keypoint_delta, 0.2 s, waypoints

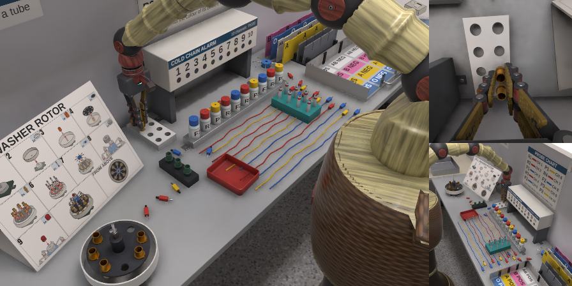R -243 805 1050, 1 100 0, -68 1 -73, 15. Base. Camera 871, 0 65 76, 100 0 0

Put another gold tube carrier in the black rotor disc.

R500460492495501494504500504 B500500500
